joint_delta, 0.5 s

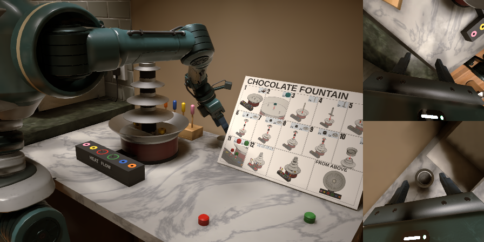R joints 91 15 -124 60 -105 58 92, 656 -200 75, 41 -29 -87, -57 -83 1, 78. L joints 122 64 -124 116 -79 75 -13, 409 280 212, 4 -8 -100, -87 -50 1, 64. Torso joints 505. Base. Camera -318 -813 487, 73 60 -32, 64 -77 1

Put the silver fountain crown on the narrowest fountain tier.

R483494499479495488496491 L499500500499500500499500
